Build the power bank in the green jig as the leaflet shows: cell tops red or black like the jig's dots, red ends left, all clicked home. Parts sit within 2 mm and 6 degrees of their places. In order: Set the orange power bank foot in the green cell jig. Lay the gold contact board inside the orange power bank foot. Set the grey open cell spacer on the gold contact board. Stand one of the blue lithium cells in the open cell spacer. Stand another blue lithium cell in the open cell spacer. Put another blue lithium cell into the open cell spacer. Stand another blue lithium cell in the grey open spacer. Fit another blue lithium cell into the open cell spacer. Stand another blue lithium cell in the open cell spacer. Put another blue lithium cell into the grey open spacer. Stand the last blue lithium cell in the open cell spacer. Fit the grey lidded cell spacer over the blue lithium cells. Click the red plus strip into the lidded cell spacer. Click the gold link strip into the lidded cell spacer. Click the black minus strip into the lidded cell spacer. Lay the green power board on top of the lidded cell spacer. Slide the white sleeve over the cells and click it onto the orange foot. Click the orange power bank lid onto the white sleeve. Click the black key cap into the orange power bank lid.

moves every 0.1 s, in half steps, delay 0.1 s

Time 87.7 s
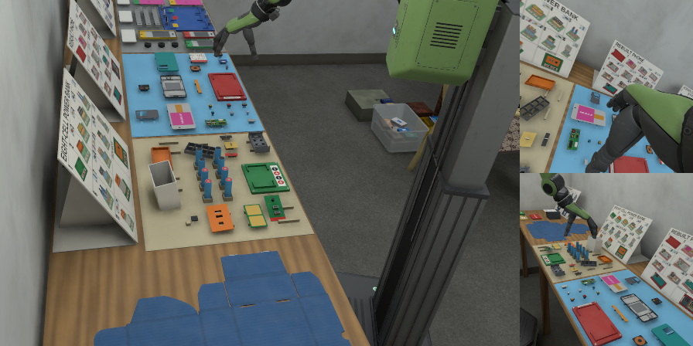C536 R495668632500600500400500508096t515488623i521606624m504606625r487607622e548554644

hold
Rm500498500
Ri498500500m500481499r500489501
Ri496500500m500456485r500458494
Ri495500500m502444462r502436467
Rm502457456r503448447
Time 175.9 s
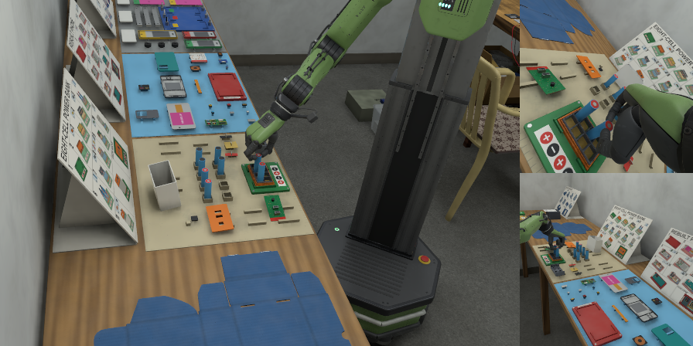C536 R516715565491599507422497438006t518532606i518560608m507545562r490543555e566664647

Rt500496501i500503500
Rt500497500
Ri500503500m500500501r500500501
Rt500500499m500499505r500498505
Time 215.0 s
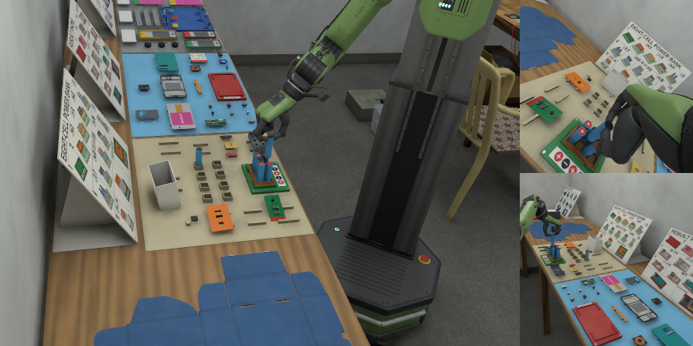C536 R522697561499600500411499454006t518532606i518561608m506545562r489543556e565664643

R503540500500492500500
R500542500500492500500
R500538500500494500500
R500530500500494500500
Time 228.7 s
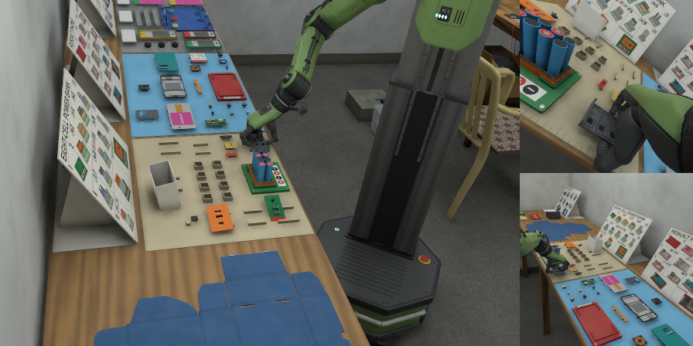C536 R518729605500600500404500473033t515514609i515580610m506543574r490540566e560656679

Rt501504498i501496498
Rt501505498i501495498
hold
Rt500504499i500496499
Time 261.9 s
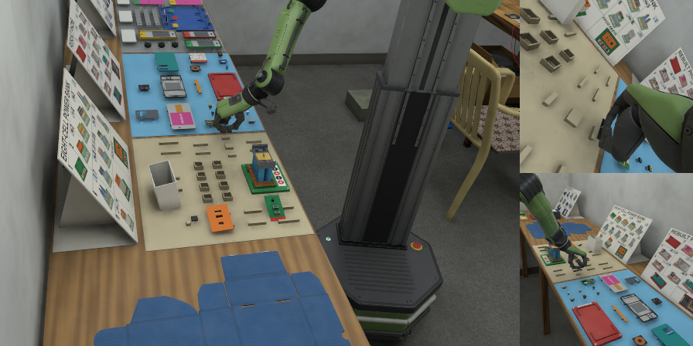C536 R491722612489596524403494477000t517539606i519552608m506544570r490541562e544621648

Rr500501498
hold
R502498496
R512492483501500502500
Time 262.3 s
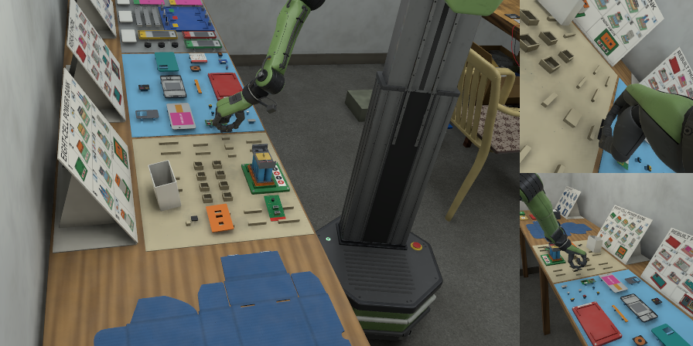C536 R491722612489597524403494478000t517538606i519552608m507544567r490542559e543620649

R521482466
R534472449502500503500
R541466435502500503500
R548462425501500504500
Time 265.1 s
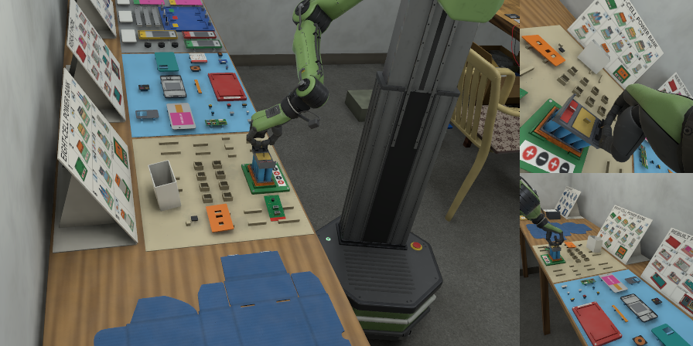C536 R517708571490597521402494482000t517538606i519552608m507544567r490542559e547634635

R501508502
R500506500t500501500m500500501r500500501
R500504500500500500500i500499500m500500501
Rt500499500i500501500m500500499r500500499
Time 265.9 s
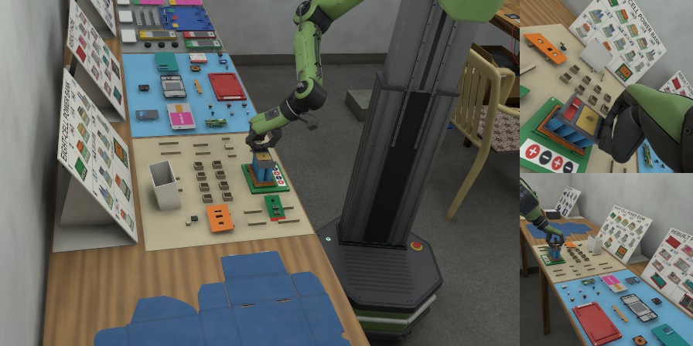C536 R517710571491598520402495482000t517536606i519554608m507544567r490542559e548635636

Rm500499504r500499505
Rm500499503r500499504
R503504500509492498500m500501504r500499503
R506510501515484496500
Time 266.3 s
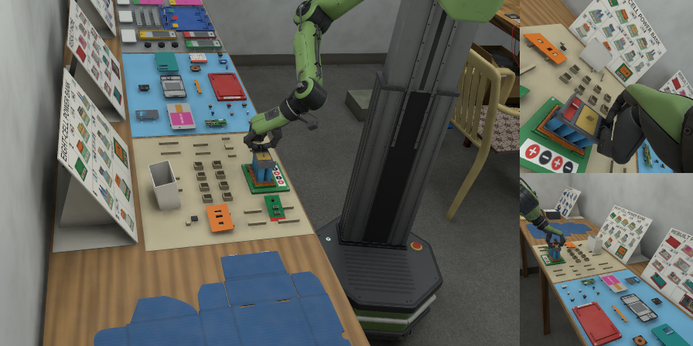C536 R517710572491597521402495481004t517533606i518561608m507542571r490540564e548635636

R503514500508488497500m500501502r500500501
R498514501499496498500
R498516504494500499500
R496518505496500498500
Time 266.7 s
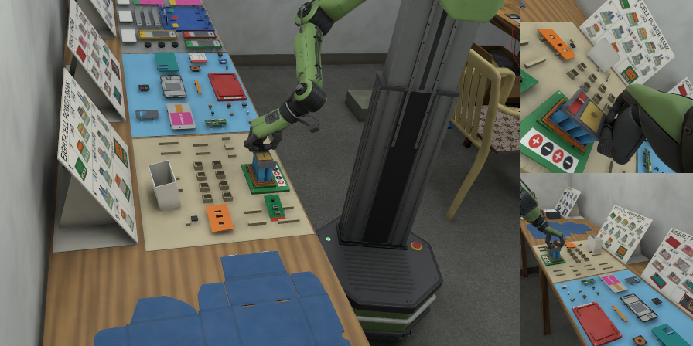C536 R518712572491597524404498474004t517533605i518560606m507544574r490540566e549636635

R496518505499500498500
R495514504t501501501
R497508502504502499500t501503500i500498501m500500498r500500498
R498500501507502499500t501504499m500500497r500500497
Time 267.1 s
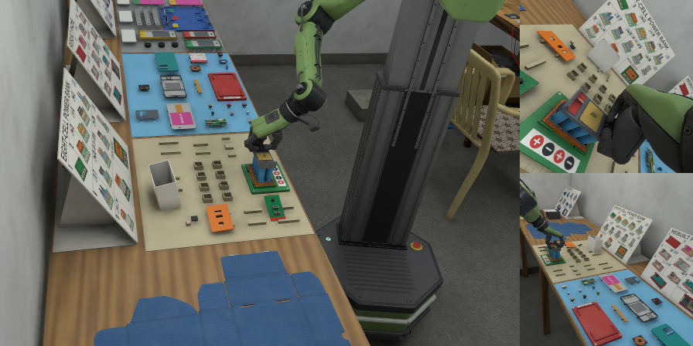C536 R518712572491597522404497474004t517533605i518560606m507544574r490540566e549635636

R500494500508500501500m500500497
R500488500508500501500i500499500m500500497r500500497
Rt500496502i500503502m499500502r500500503
hold
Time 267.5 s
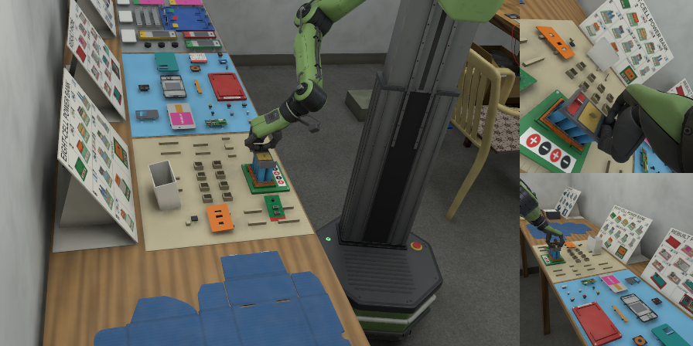C536 R517710572490596527403498474000t518537604i519558606m507544570r490540562e549636635

R502498499500500500500m500500502
Rm500500502
R500500500m500500502
R500498500
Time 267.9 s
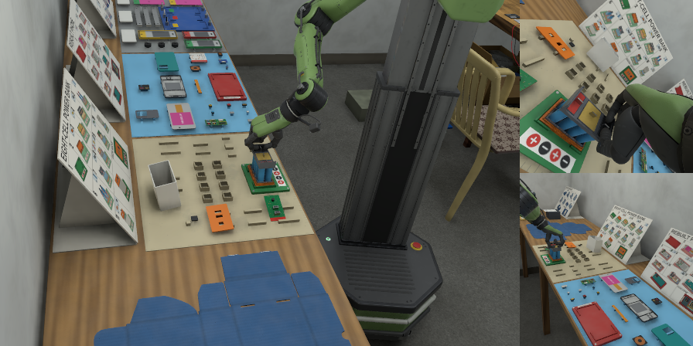C536 R518710572490596527403498474005t518533607i519561608m506543573r490540566e549636634

R502488499501500502500
R504476495501500504500t500497500i499503500
R507468479498500504500
R511462461494500502500
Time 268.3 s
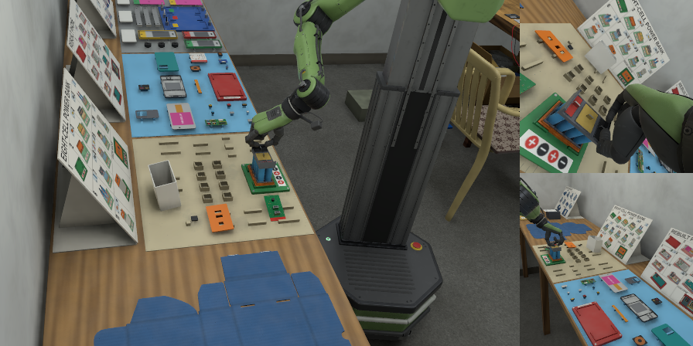C536 R518707571489595528404496474007t518531607i518563608m506543574r490540566e548635634

R516454439493500501500
R521450426492500499500
R523450422489500499500
R523450422488500497500
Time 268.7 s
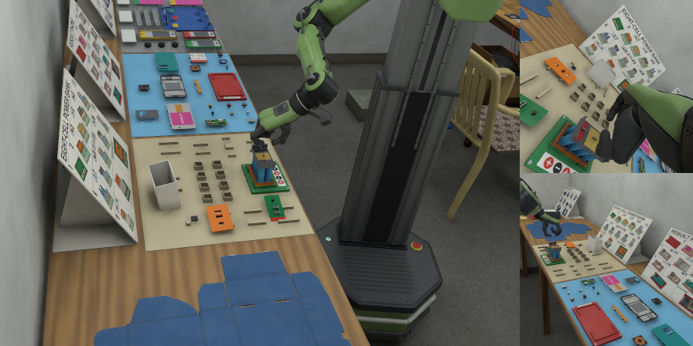C536 R522697557489597521403494474009t518530607i518564608m506543574r490540566e548637628

R523452422486500495500
R521452420486500495500
R521458426488500494500
R517462434488500494500
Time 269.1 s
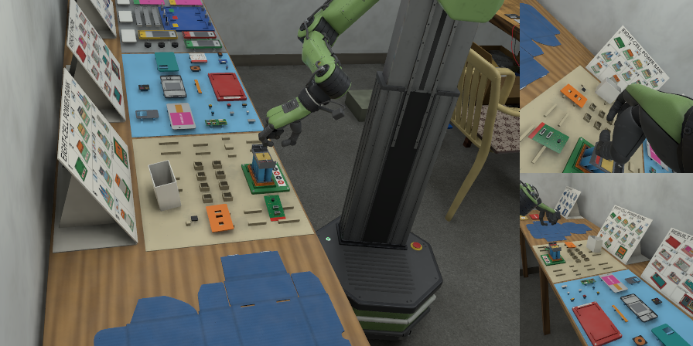C536 R526687541492599513403495475009t518530607i518565608m506543574r490540566e551639616

R515470448491500495500
R512480463494500495500
R505490481496500498500
hold
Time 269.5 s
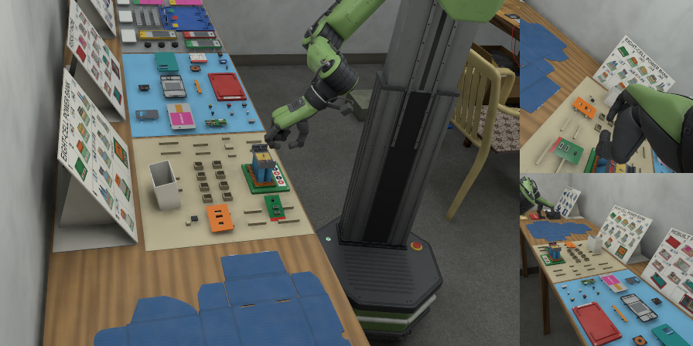C536 R529680528496600506403498475009t518530607i518565608m506543574r490540566e554641607

hold
hold
R500502500
R500510500e500512500
R500524500e500526500
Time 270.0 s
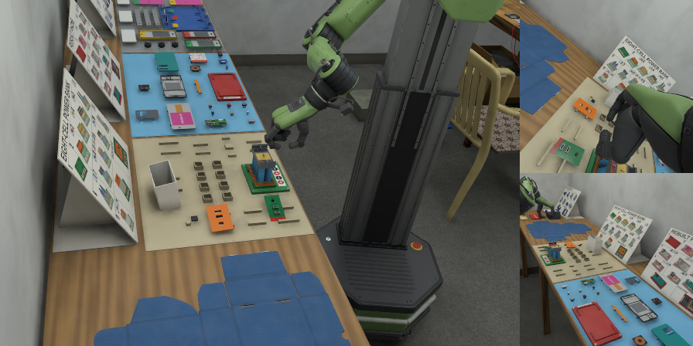C536 R529680528496600505403497475009t518530607i518565608m506543574r490540566e554641606

R502536499e500538500
R502544499e500542500
R502552499e503546500
R500552500e501544502
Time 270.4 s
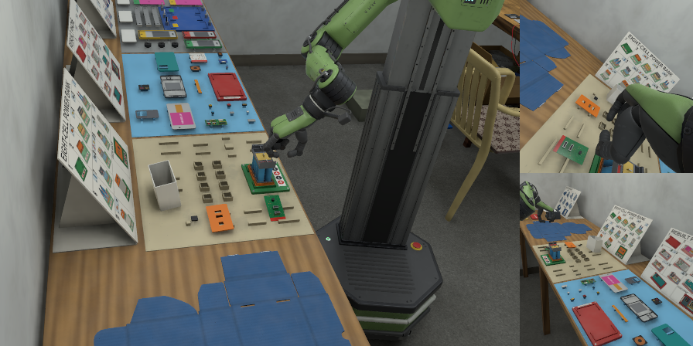C536 R529687528496600505403497475009t518530607i518565608m506543574r490540566e554648607

R501548502e501544502
R502542499e500544500
R502544499e500544500
R502544499e500544500
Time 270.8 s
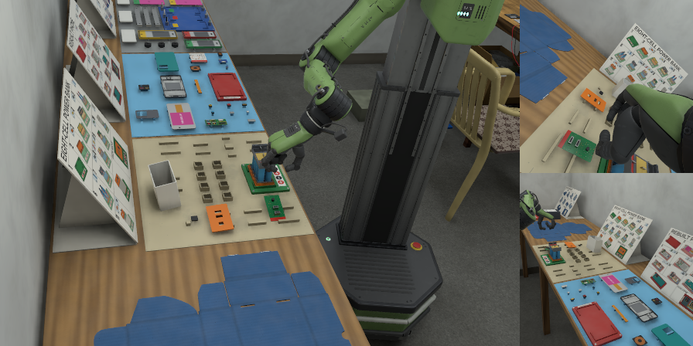C536 R529699528496600505403498475009t518530607i518565608m506543574r490540566e554658607

R500544500e500544500
R500544500e500544500
R500544500e500544500
R502546499e501544502
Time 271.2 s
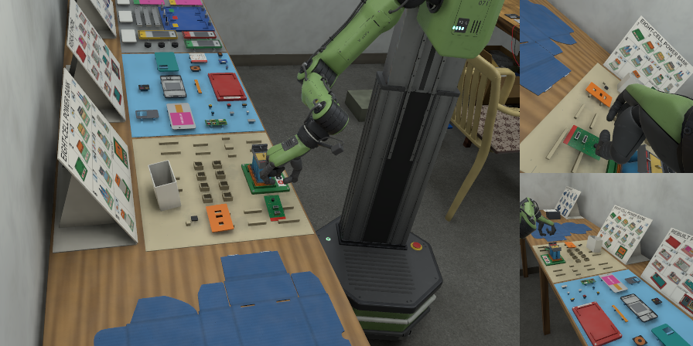C536 R529709528496600505403498475009t518530607i518565608m506543574r490540566e554668607

R502544499e500544500
R502540499e500544500
R500532500e499542498
R500520500e499528498
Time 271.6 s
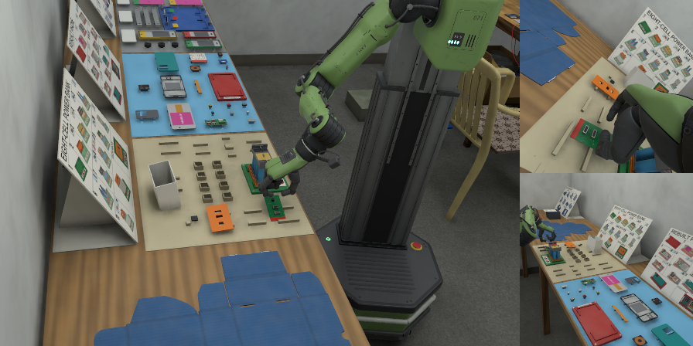C536 R529719528496600505403498475009t518530607i518565608m506543574r490540566e554678607

R500508500
hold
R501500502
hold
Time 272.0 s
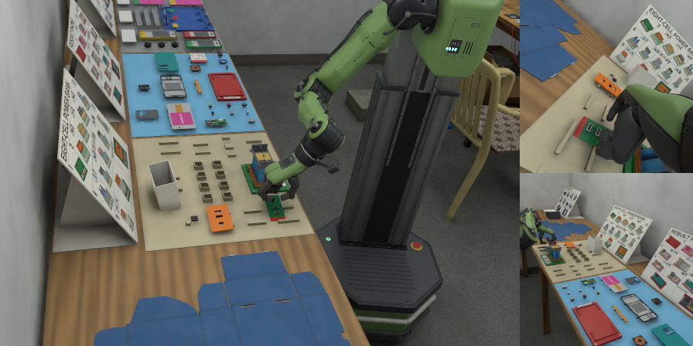C536 R529721528496600505403497475009t518530607i518565608m506543574r490540566e554682606

hold
R500514500499500498500
R500526500498502497500
R500526500
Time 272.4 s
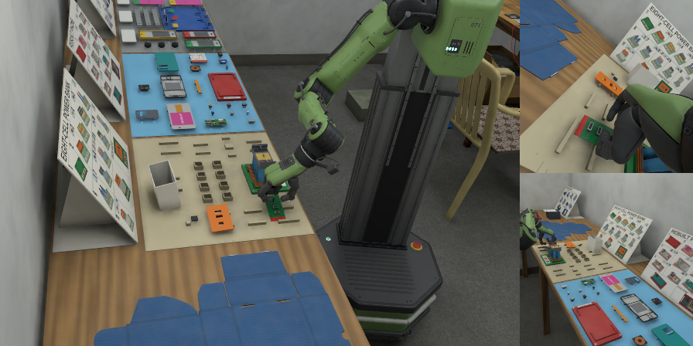C536 R529722528496600505403498475009t518530607i518565608m506543574r490540566e554682607

R500522500499498498500
R500516500
R498512501
R500506500500500500500
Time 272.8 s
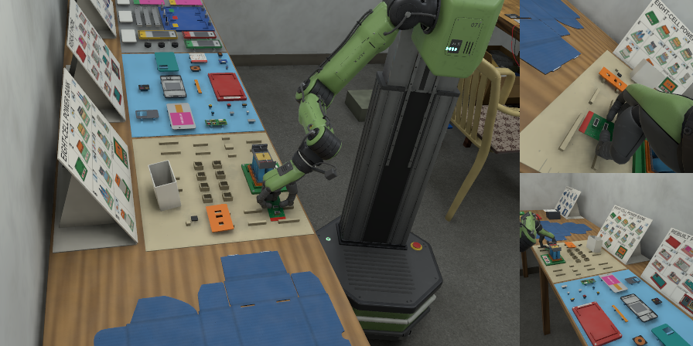C536 R529727528498600504403499475009t518530607i518565608m506543574r490540566e555683607

hold
Rt500504500i501495500
Rt500505500i501494500
hold
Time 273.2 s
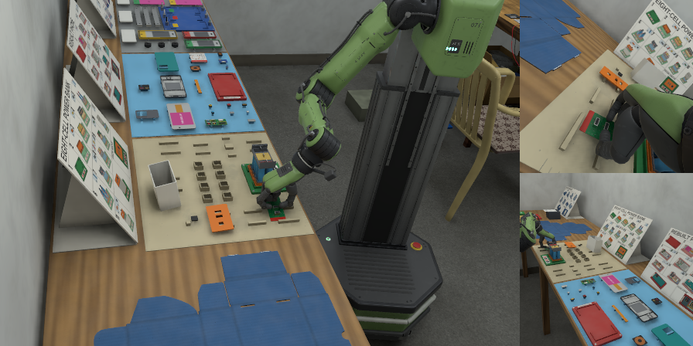C536 R529728528498600504403499475007t518531607i518562608m506543574r490540566e555683608

Ri500494500
Rt500499499i500497498
Rt500503497i501495496m500500497r500500498
Rt501507495i502492494r500500497
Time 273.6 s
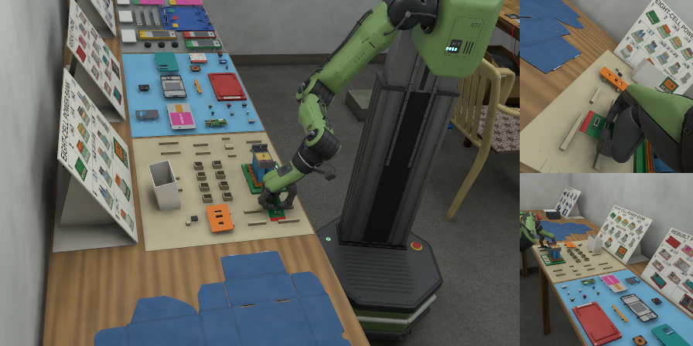C536 R529728528498600504403499475004t518532607i518559608m506543574r490540566e555683607

Rt501509496m500500497
Rt501509496i502491496m500500497r500500497
R500494500m500500497r500500497
R500486500501502502500t500506497i501493497m500500497
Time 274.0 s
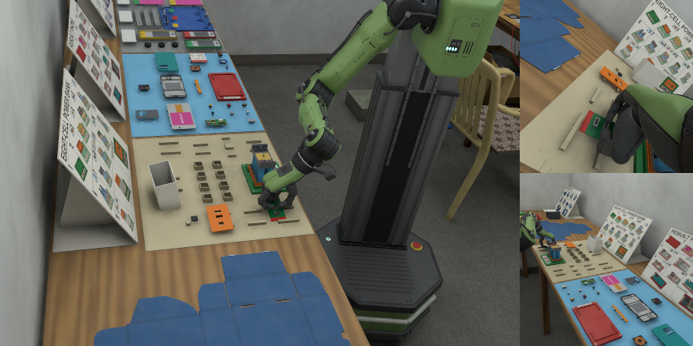C536 R529728528498600504403499475003t518533606i519559608m506544570r490540562e555683608

R500474500m500500497r500500497
R502470499500502503500m500500497
R500480500m500500497r500501497
hold
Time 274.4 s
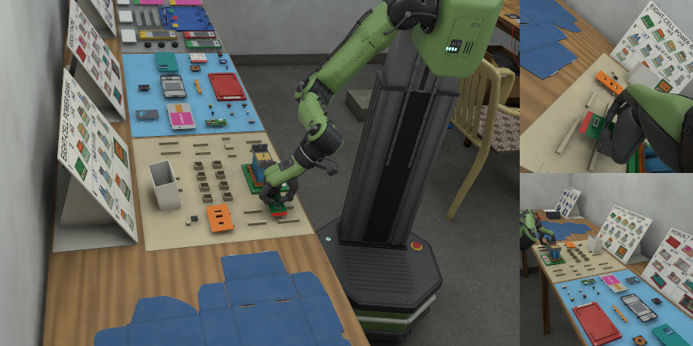C536 R529723528497600504403498476003t518533606i519558608m506544566r490540559e554682607

Rm500501497r500501498
hold
Rr500501499
R502492499
R500482500e500484500
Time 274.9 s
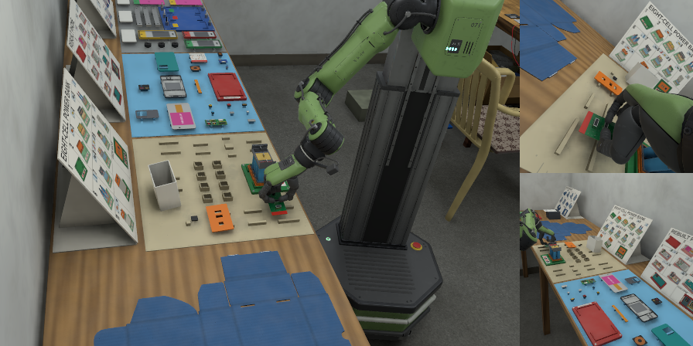C536 R529722528496600504403498477003t518533606i519558608m506545563r490542557e554682607

R500470500r499501499e500468500
R501460502e501458502
R501452502e500456500
R500444500e496454498
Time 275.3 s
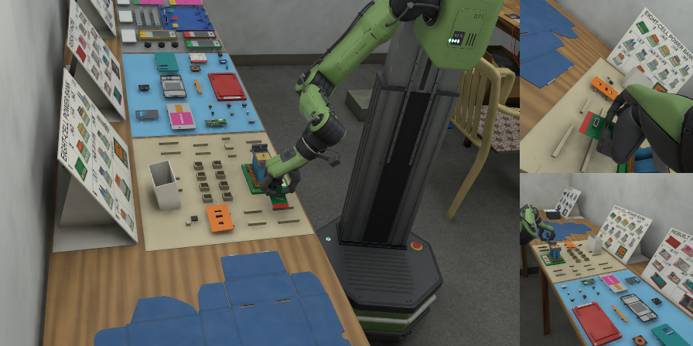C536 R529715528497600504403498477003t518533606i519558608m506545563r489543556e554676606

R498446501e496454498
R498450501e497454500
R500454500e500456500
R500456500e500456500
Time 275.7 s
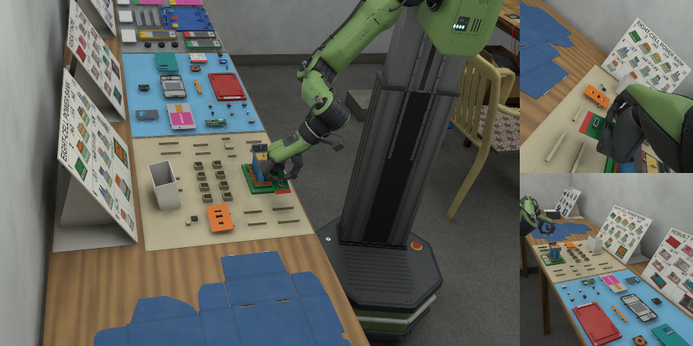C536 R529703528496600504403497477003t518533606i519558608m506545563r489543556e554666606

R501456502e500456500
R501456502e500456500
R500456500e500456500
R498456501e500456500
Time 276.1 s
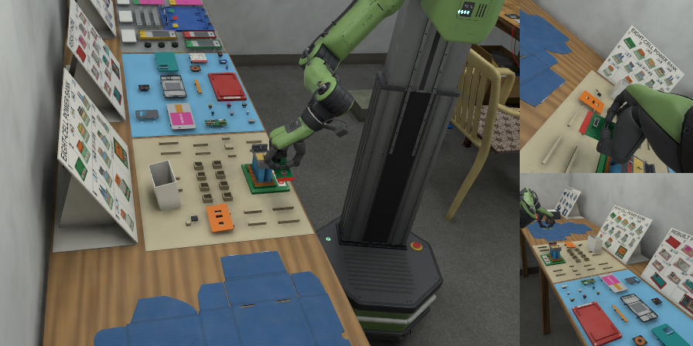C536 R529694528496600504403497477003t518533606i519558608m506545563r489543556e554656606

R498454501e500456500
R500454500e500456500
R500456500e500456500
R500462500e501458502
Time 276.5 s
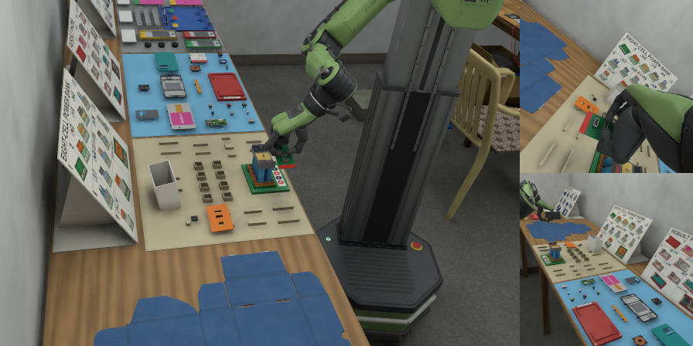C536 R529684528496600504403497477003t518533606i519558608m506545563r489543556e554646606

R501474502e501466502
R501486502
R500496500
hold
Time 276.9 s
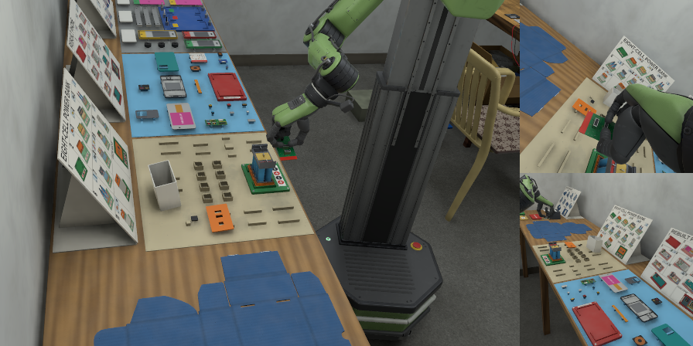C536 R529679528497600504403498477003t518533606i519558608m506545563r489543556e554639607

hold
hold
R498508514497500502500
R493520531495500504500
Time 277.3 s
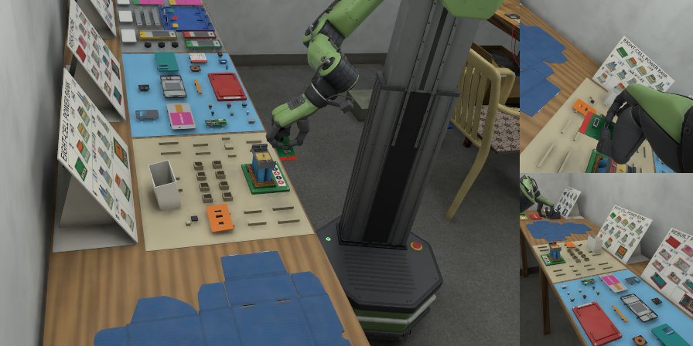C536 R529679528496600504403497477003t518533606i519558608m506545563r489543556e554639607

R487532545491502505500
R483538556488502504500
R482544565487500503500
R482546568486500501500
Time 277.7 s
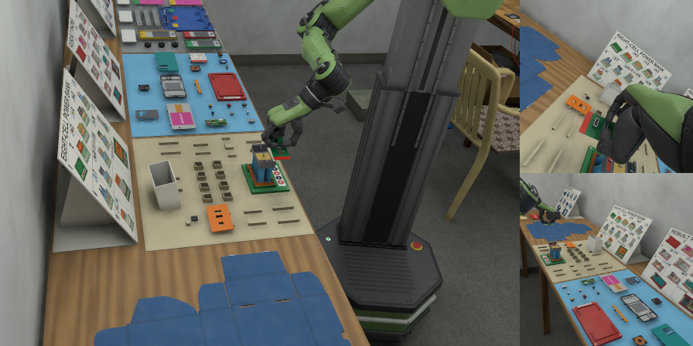C536 R526687539493600497403492478003t518533606i519558608m506545563r489543556e550637618

R481548570486500498500
R481550570486498495500
R482546565489498493500
R483540556491500492500
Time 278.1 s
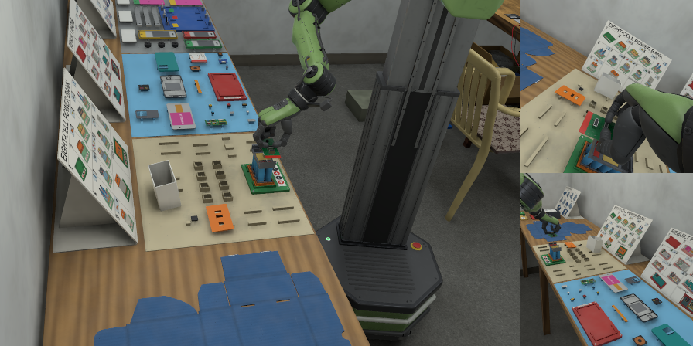C536 R522697554494599486403491478003t518533606i519558608m506545563r489543556e544628635

R487532545494502492500t501507497i500494497
R492522532495502494500
R497512515
R499504506
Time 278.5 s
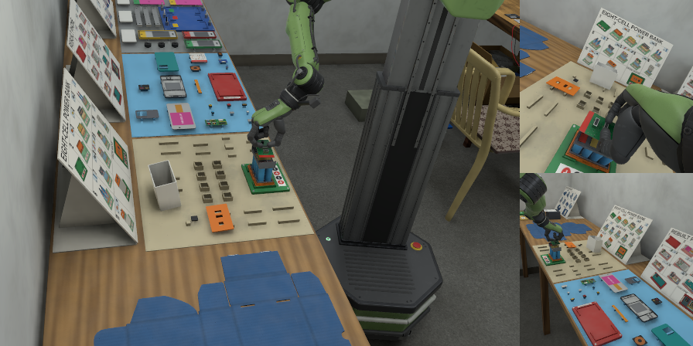C536 R519703562499598481402495479003t518533607i518558608m506545563r489543556e541622642

hold
hold
R503506500500490497500
R503514500499482496500
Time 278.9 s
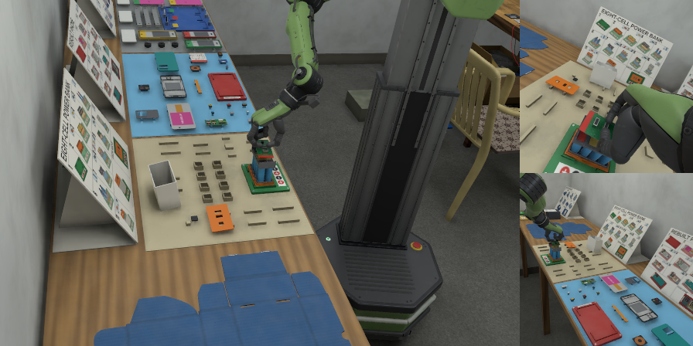C536 R519704562500598481403496478003t518533607i518558608m506545563r489543556e541622642

R500516500500486497500
R500514500
R502510499
R502506499
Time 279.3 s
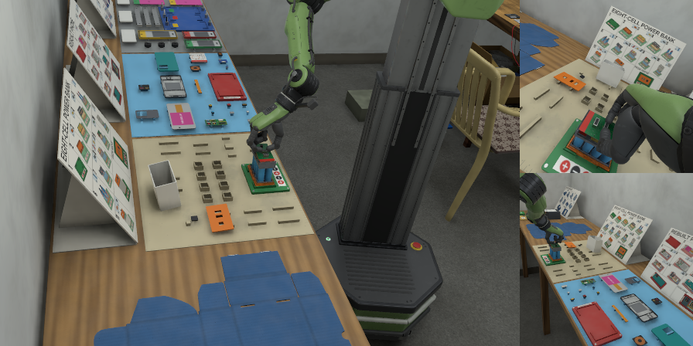C536 R520707563503598482405497470003t518533607i518558608m506545563r489543556e541622643

hold
hold
R497500500t501507496i501493497
R497500500501500502500t501505497i501495497
Rt500502499i500498499
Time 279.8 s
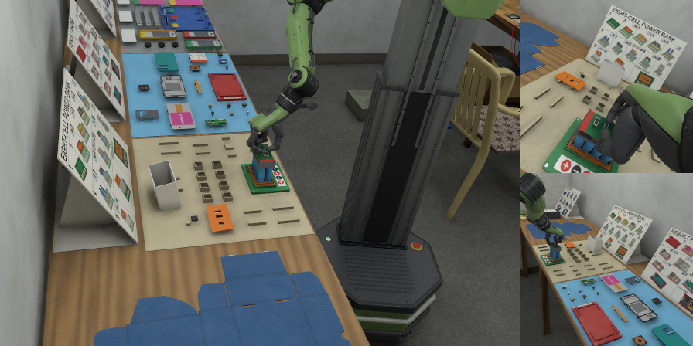C536 R520708562503598482405497470004t518533607i518558608m506545563r489543556e542623643

R500500500501502502500t500499500i500501500
Rt500497500i500502500
Ri500503500
hold
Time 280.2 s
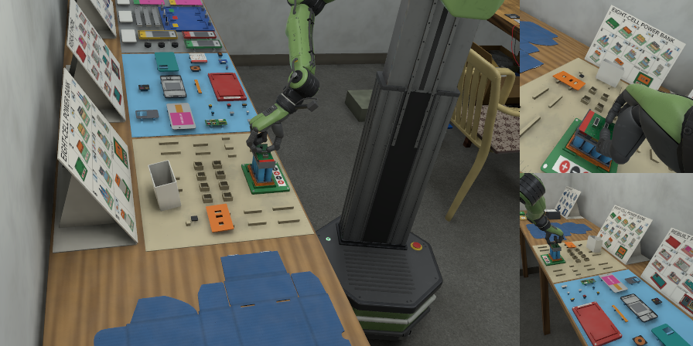C536 R519708562502598483404497471005t519532607i518559608m506545563r489543556e542624643

R500498500t500501500i500502500m500499504r500499503
R500490500t499501500m500499507r501497506
R499480498500498503500m500499508r501498507
R496470488503494508500t499501500m500500506r501498506
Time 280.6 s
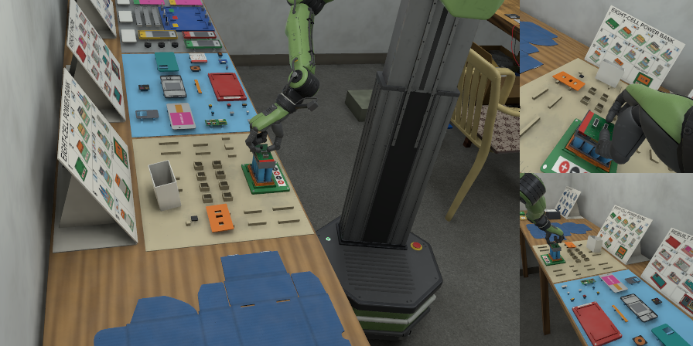C536 R519707562502598482404497471007t518531607i518562608m506544566r489542558e541623643

R491466472507492512500t499497500i499504500m500500504r500500505
R484474454512490516500t499488500i498512499
R480486442517490515500t498482505i497520505m500500502
R477496437518492514500t496484509i498516508
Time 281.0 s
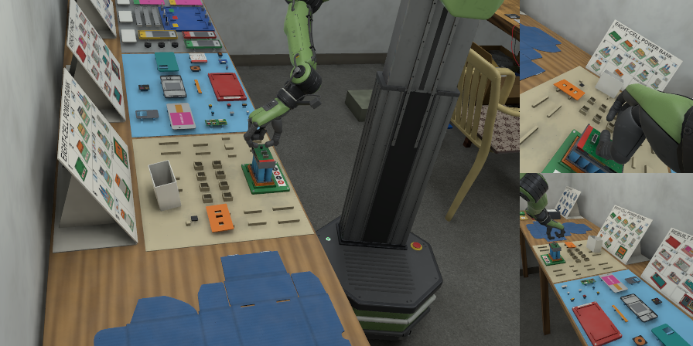C536 R517701557494599488407490465012t517528607i517566608m506543573r490540565e540623639

R475502438520492510500t497488509i499511508
R475506441521492507500i500505504
R475508441521492504500
R475508441521492501500
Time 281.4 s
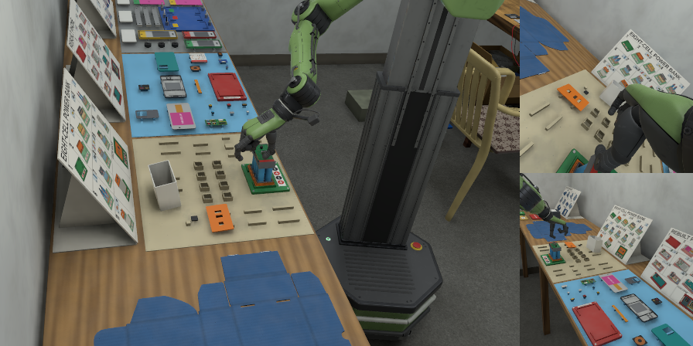C536 R511701544487599502410489458038t514510616i515584617m506543574r490541566e547633625

R476508443522490498500t501499500
R480508455517490499500
R484506467512492499500
R492504483506496498500
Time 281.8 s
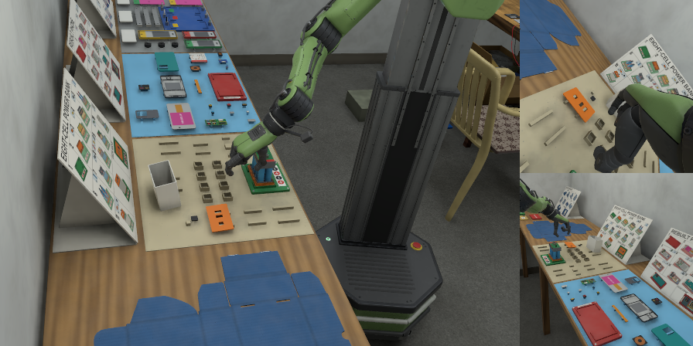C536 R506704532487598516413497451040t515509617i515585617m506543574r490541566e553638607

hold
hold
hold
hold
